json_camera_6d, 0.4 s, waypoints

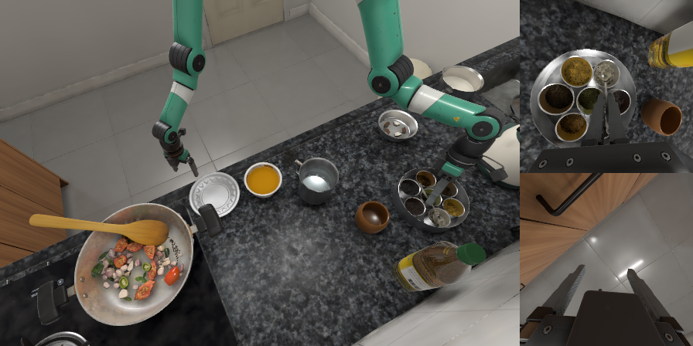R -298 -7 1049, 3 51 86, -96 -23 17, 80. L 490 75 743, -7 76 65, -75 39 -54, 6. Base. Camera 1595, -5 -48 -87
{"right": {"position": [-0.298, -0.007, 1.049], "rotation": [-0.290, 0.826, -0.484, -0.957, -0.234, 0.174], "gripper": 0.080}, "left": {"position": [0.490, 0.075, 0.743], "rotation": [0.662, 0.518, -0.542, -0.747, 0.392, -0.537], "gripper": 0.006}, "base": [0.000, 0.000, 0.000]}

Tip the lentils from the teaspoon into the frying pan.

{"right": {"position": [-0.298, -0.007, 1.049], "rotation": [-0.290, 0.825, -0.485, -0.957, -0.233, 0.175], "gripper": 0.080}, "left": {"position": [0.489, 0.071, 0.753], "rotation": [0.478, 0.445, -0.757, -0.874, 0.328, -0.359], "gripper": 0.000}, "base": [0.000, 0.000, 0.000]}
